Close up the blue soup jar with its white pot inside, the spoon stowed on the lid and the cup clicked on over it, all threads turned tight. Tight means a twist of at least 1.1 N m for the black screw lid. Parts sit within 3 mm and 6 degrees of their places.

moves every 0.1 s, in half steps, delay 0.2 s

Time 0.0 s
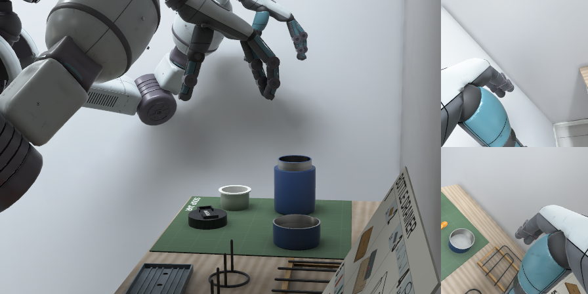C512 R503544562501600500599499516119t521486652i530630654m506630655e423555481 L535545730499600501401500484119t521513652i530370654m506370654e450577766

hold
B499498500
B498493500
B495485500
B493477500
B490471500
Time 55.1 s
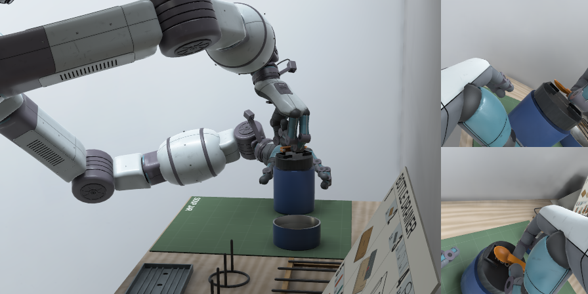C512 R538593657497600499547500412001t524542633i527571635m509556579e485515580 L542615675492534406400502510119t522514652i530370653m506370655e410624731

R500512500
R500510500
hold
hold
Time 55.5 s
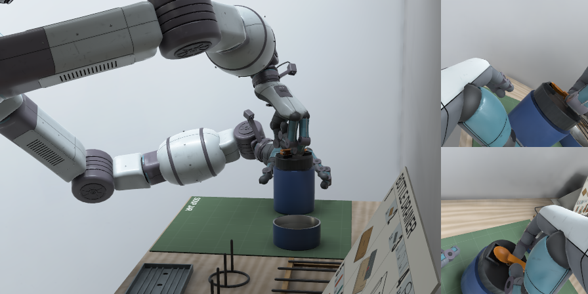C512 R538594657497600499547500412001t524542633i527571635m509556579e485516580 L542615675492534406400502510119t522514652i530370653m506370655e410624730

R500498500e498492504
R500488500
R500488500
hold
R500498500
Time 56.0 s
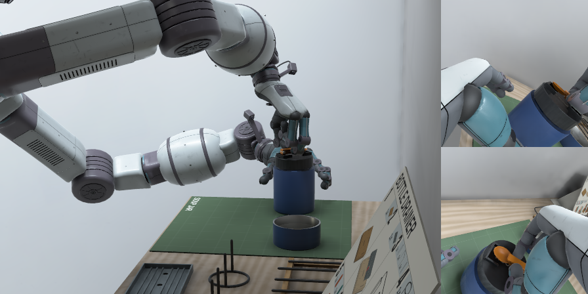C512 R538593657497600499547500412001t524542633i527571635m509556579e484514580 L542615675492534406400502510119t522514652i530370653m506370655e410624730

hold
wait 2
R500504500
R500510500
R500512500
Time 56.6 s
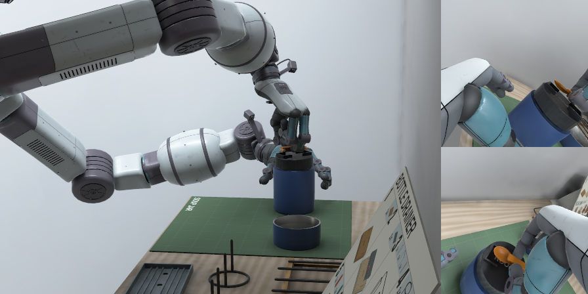C512 R538593657497600499547500412001t524542633i527571635m509556579e484514580 L542615675492534406400502510119t522514652i530370653m506370655e410624730

R500512500
R500510500
R500512500
hold
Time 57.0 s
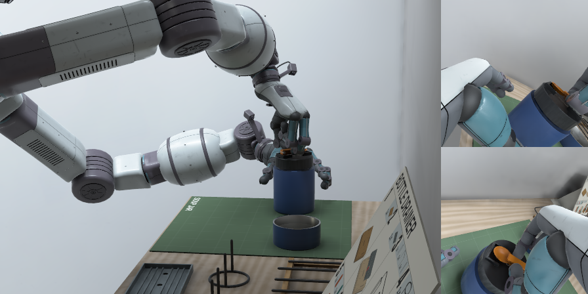C512 R538594657497600499547500412001t524542633i527571635m509556579e485515580 L542615675492534406400502510119t522514652i530370653m506370655e410624730

hold
R500500500
R500490500
R500488500
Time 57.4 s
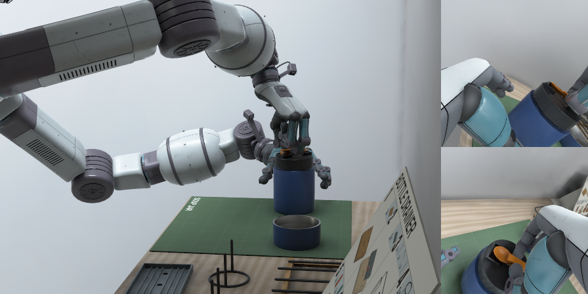C512 R538594658497600499547500412001t524542632i527571635m509556579e485515580 L542615675492534406400502510119t522514652i530370653m506370655e410624730

hold
hold
hold
R502506500
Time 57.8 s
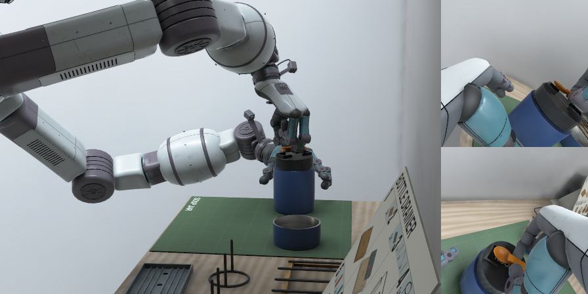C512 R538593657497600499547500412001t524542633i527571635m509556579e484514580 L542615675492534406400502510119t522514652i530370653m506370655e410624730

R502510498
R500512498
R500510500
R500510500
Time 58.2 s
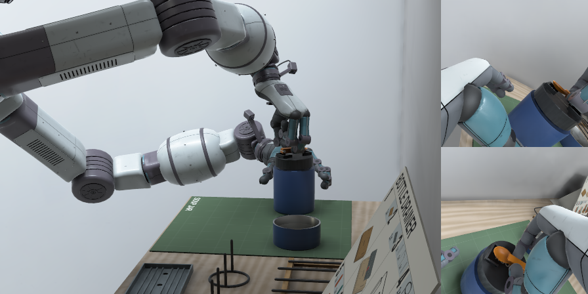C512 R539594657497600499547500412001t524542633i527571635m509556579e485515580 L542615675492534406400502510119t522514652i530370653m506370655e410624730

R500512500
hold
hold
Rt502505500i501494496
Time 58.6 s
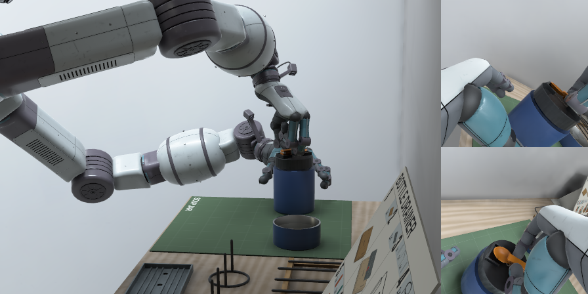C512 R538595657497600499547500412001t524542632i527571635m509556579e485515580 L542615675492534406400502510119t522514652i530370653m506370655e410624730

hold
R500508498
R500498498
R500490500
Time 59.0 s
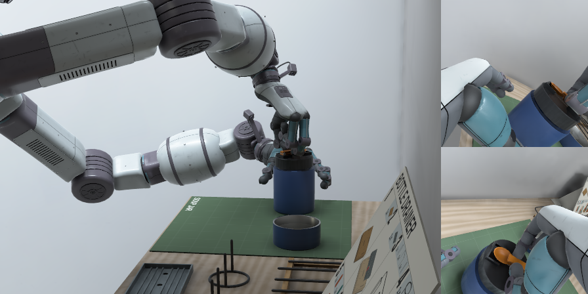C512 R538595657497600499547501412001t524542632i527572635m509556579e485515580 L542615675492534406400502510119t522514652i530370653m506370655e410624730

R500488500
hold
hold
hold
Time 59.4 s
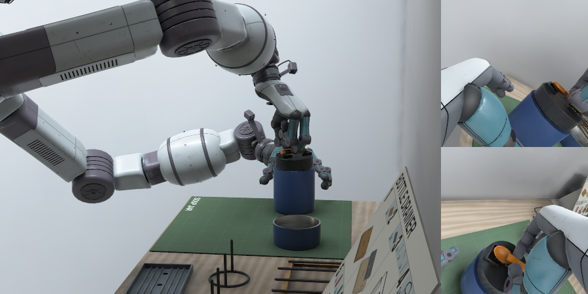C512 R539593657497600499547500412001t525542634i527571635m509556579e484514580 L542615674492534406401502510119t522514652i530370653m506370655e410624730

R502504500500496500500
R502506498500494500500
R500508498500494500500
R500510498500494500500
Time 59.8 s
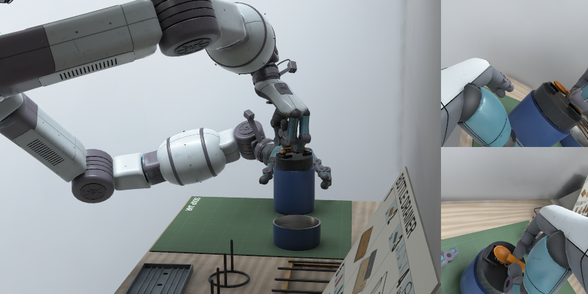C512 R539593657497600499549500413001t525542634i527571635m509556579e485514579 L542615675492534406400502510119t522514652i530370653m506370655e410624730

R500512500
R500514500
hold
R502514498
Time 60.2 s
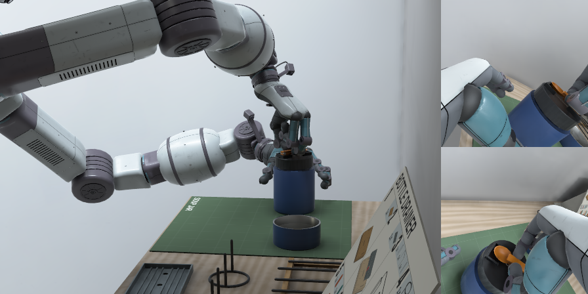C512 R539594657497600499551500414001t525542633i527572635m509556579e485514579 L542615675492534406400502510119t522514652i530370653m506370655e410624730

hold
hold
R500502498
R500492498
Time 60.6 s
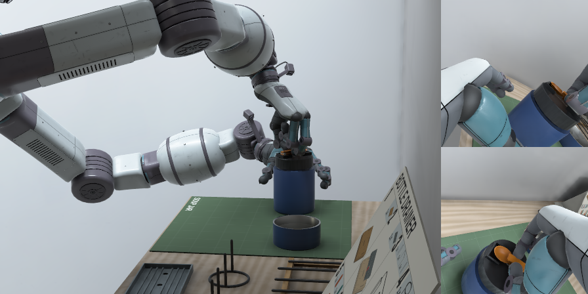C512 R539595657497600499551501414001t525543632i527572635m509556579e485515579 L542615675492534406400502510119t522514652i530370653m506370655e410624730

R502490498
hold
hold
hold
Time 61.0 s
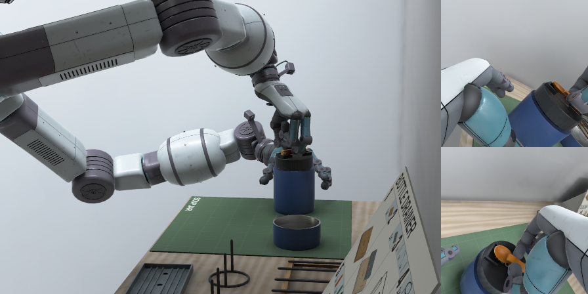C512 R539594657497600499551500414001t526542634i527572635m509556579e485514578 L542615675492534406400502510119t522514652i530370653m506370655e410624730

R498504502500498500500
R498510502500496500500
R498512500
R500510498
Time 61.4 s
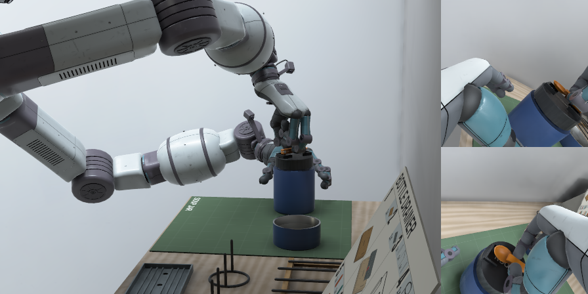C512 R538594657497600498552500415001t526542634i527572635m509556579e485514578 L542615675492534406400502510119t522514652i530370653m506370655e410624730

R500512498
R500514500
hold
R502514498
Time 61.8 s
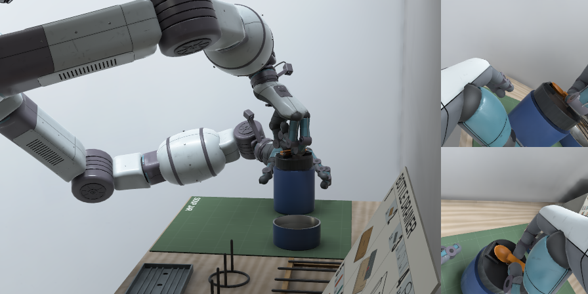C512 R538594657497600499553500415001t526543633i527572635m509556579e485514578 L542615675492534406400502510119t522514652i530370653m506370655e410624730

hold
Rt500504500i502493496
R500512498
R500502498
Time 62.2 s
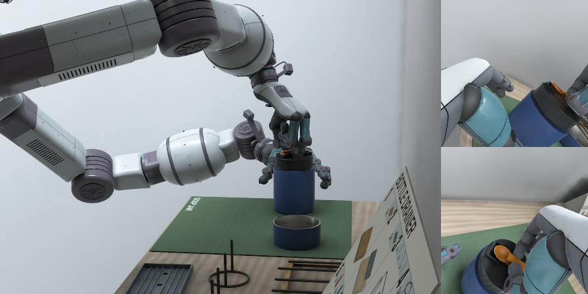C512 R538594657497600499553501415001t525543632i527572635m509556579e485514578 L542615675492534406400502510119t522514652i530370653m506370655e410624730

R500492498
R500492500
R500494500
hold
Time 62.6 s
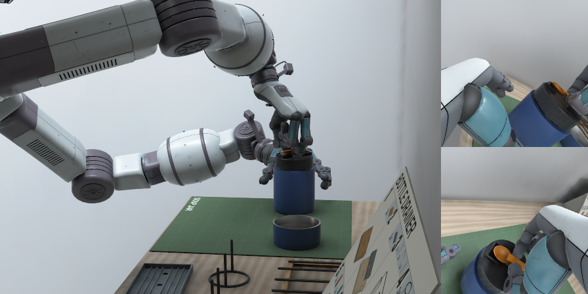C512 R538594657497600499553500415001t525542634i528571635m509556579e485514578 L542615675492534406400502510119t522514652i530370653m506370655e410624730

Rt500506498i500493497
hold
R502500498508504504500
R502502496518508506500
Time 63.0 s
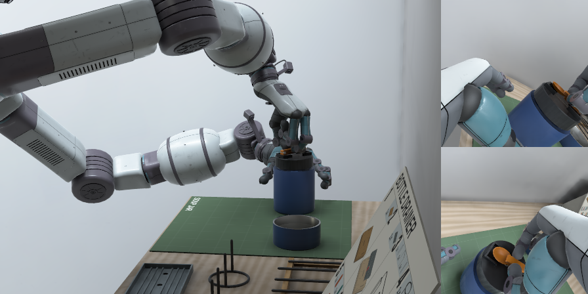C512 R538593657497600498553500415001t525542634i527571635m509556579e485514578 L542615675492534406400502510119t522514652i530370653m506370655e410624730

R504502494522510508500
R502504494520508508500
R502502498512504506500
R500500500506502502500
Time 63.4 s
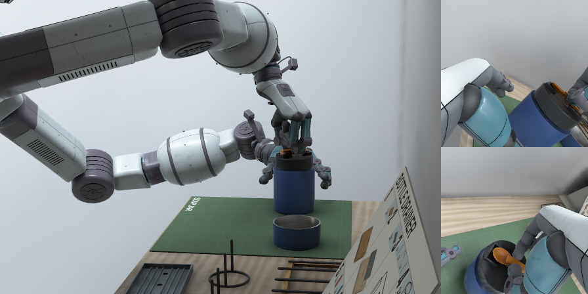C512 R539594657493599510548512413001t525542634i527570635m509556579e486516571 L542615675492534406400502510119t522514652i530370653m506370655e410624730

hold
hold
R500504502
R502506502500502500500
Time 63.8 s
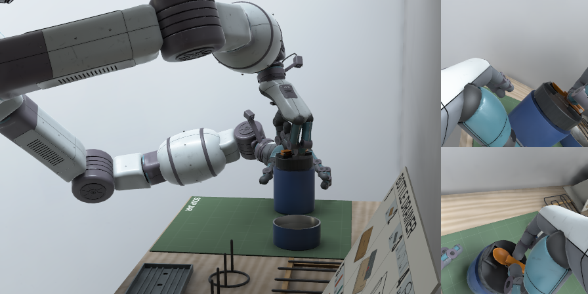C512 R539594657492599514547516413001t525542634i527570635m509556579e486516570 L542615675492534406400502510119t522514652i530370653m506370655e410624730

R502510502
R500508500500502500500
R500510498
R500512498
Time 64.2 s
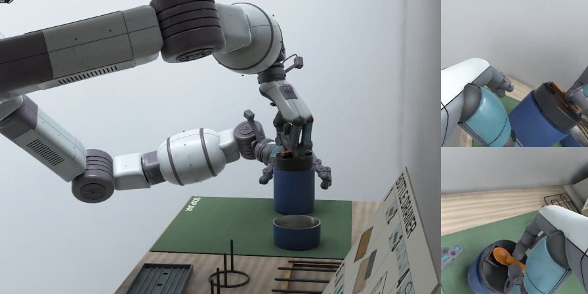C512 R539594657492599514546516413001t525541634i527570635m509556579e487517570 L542615675492534406400502510119t522514652i530370653m506370655e410624730

R500510500
hold
hold
R502502500
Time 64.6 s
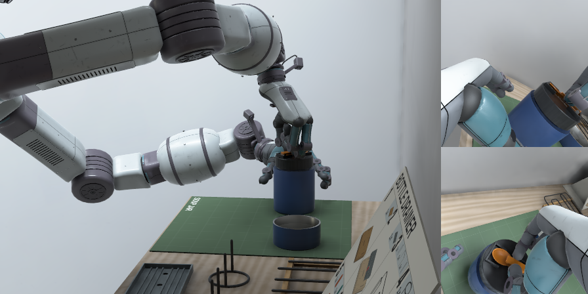C512 R539595657492599515545516412002t525541634i527570634m509556579e487517570 L542615675492534406400502510119t522514652i530370653m506370655e410624730

hold
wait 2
R500500500
hold
Rt501508496i501495497
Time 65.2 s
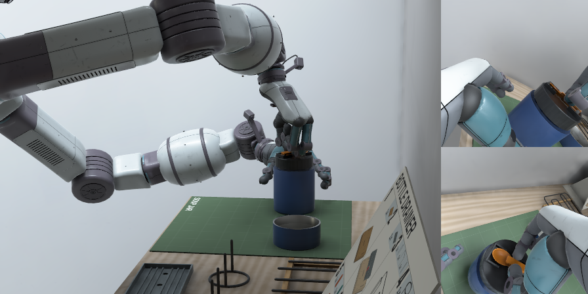C512 R539595657492599514545516412002t525541634i527570635m509556579e487517570 L542615675492534406400502510119t522514652i530370653m506370655e410624730

hold
hold
Rt501503499i501497499
Rt500499501i500499500
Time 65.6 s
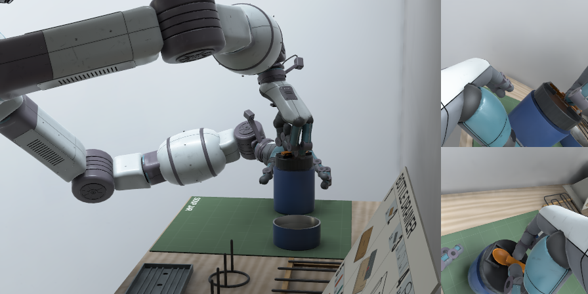C512 R539595657492599514545516412001t525542634i527571635m509556579e487517570 L542615675492534406400502510119t522514652i530370653m506370655e410624730

Ri500501500
Rt500499500
Rt500499500
Rt500498500i500501500
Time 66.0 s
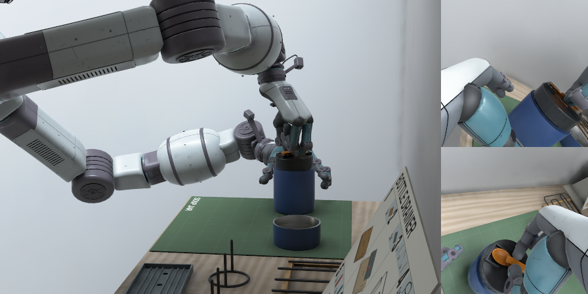C512 R539594657492599514545516412003t524540635i527571635m509556579e487517570 L542615675492534406400502510119t522514652i530370653m506370655e410624730

Rt500495500i499505500m500500501
Rt500494499i499507500m500499506
Rm500500507
Rm500500507
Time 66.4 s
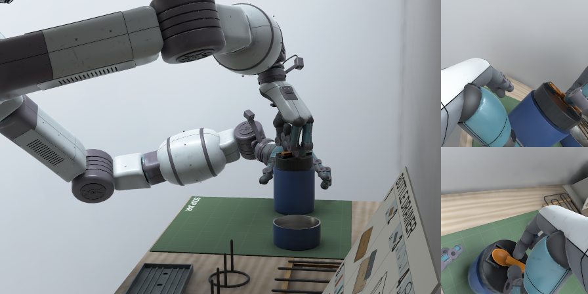C512 R539595657492599514545516412007t524537634i527574635m509556579e487517570 L542615675492534406400502510119t522514652i530370653m506370655e410624730

R500492500i500504500m500500507
R500478500t500498500i499505500m500499506
R500464500t500499500m500499505
R500458500
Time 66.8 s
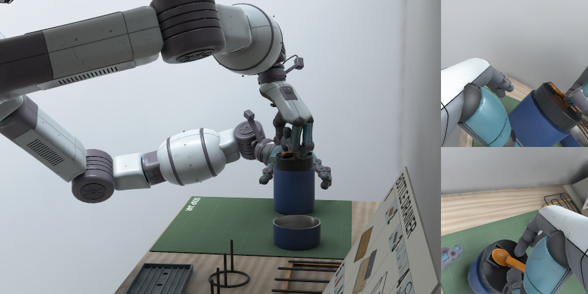C512 R539594657492599514545516412013t524534633i526579635m509556588e487517570 L542615675492534406400502510119t522514652i530370653m506370655e410624730

R500466500
R500484498
R500498500
hold
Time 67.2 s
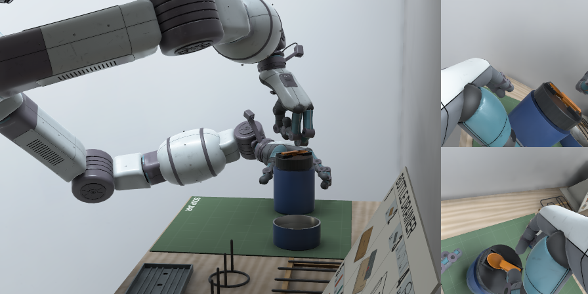C512 R539586657492599514545516412016t524533633i526583635m509555593e486513570 L542615675492534406400502510119t522514652i530370653m506370655e410624730

R500500500
Rt500499501i500502503m500500501
Rt500492510i499511512m499501514
Rt501480519i501528519m498518542
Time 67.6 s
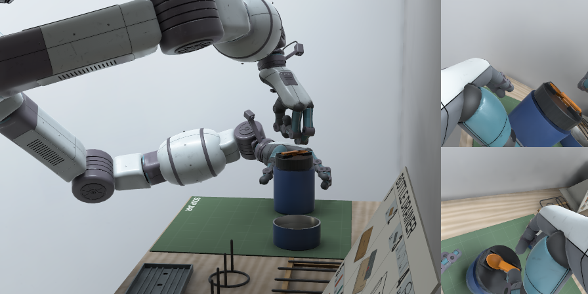C512 R539586657492599514545516412016t524533634i525584636m509555593e486513570 L542615675492534406400502510119t522514652i530370653m506370655e410624730

Rt500463517i502536515m497545556
Rt498465509i505531506m498571544
Rt497474500i504515500m499550521
Ri503507498m500529502
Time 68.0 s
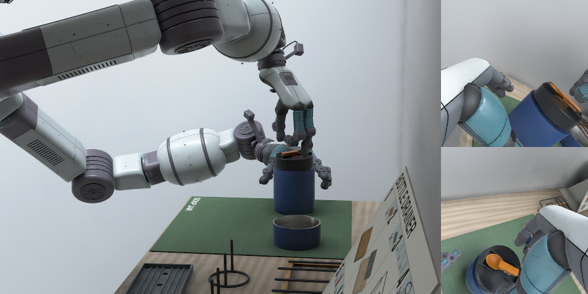C512 R539586657492599514545516412091t524498654i527623655m506596651e486513570 L542615675492534406400502510119t522514652i530370653m506370655e410624730

Ri501503499m500513499
hold
hold
hold
